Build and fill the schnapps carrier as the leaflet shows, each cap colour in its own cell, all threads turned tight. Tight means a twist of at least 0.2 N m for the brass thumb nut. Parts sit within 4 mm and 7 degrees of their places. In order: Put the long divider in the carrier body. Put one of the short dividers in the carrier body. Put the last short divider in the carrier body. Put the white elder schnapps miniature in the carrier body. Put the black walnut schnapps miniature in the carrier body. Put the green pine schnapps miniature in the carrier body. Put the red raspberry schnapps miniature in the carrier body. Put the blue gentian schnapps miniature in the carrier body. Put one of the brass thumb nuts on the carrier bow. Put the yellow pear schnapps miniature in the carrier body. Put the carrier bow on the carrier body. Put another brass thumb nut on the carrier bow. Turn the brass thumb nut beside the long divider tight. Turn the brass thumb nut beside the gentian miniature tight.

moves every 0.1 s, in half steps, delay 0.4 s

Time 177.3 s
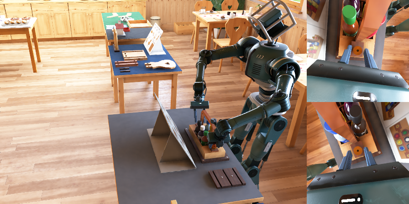C528 R574744639502588453400502498038e591672733 L585744579497588548600499508037e656670567

R519474622517494500500 L605458471475494496500
R519472622517494500500 L608460471474494494500
R522472622518494502500e519456588 L606460473474494494500
R522474622518494502500e525460586 L605460471474494494500
R521472621517494500500e533464590 L598464471476494495500
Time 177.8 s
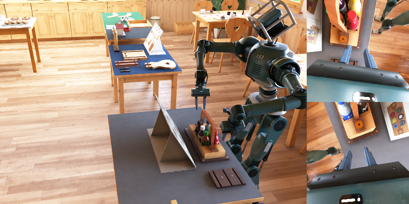C528 R578734664502593463400500494038e589659751 L604728574496595532599500512037e677661561

R519472622517494500500e539470588 L584468476479496495500
R519474622518492502500e545478586 L564476483484496495500
R519474622517492503500e553482583 L543484488489498495500
R519472622517494503500 L523492491493500497500
R518470620517494500500 L509496496
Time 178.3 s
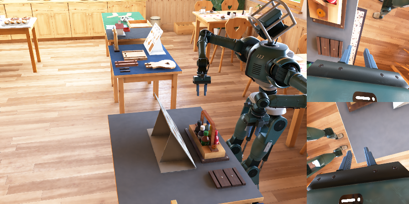C528 R583726697502597477401499489038e595649777 L631717566498600508598501518037e706663562

R517474611517494500500
R514478598516496501500
R512484575511496502500
R509488553507496500500
R504494529506498498500
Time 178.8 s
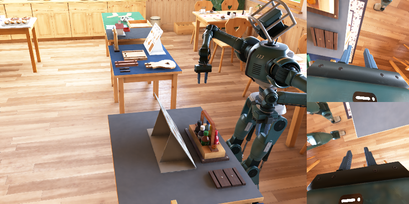C528 R588718730501600492401499483038e610645801 L640714563500600500598500520037e716665565

R501498512
hold
hold
hold
hold
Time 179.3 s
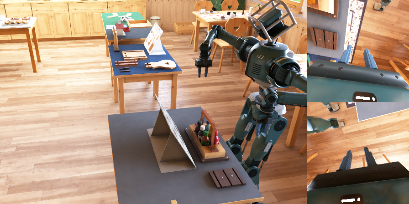C528 R591714745500600500402500480038e622648812 L640714563500600500598500520037e715665564

hold
hold
hold
hold
hold
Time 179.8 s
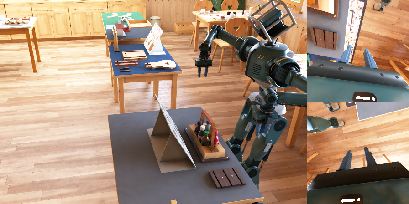C528 R591714745500600500402500480038e622648812 L640714563500600500598500520037e715665564

hold
hold
hold
hold
hold
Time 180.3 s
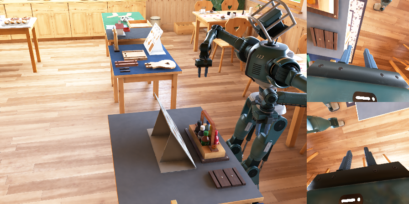C528 R591714745500600500402500480038e622648812 L640714563500600500598500520037e715665564

done
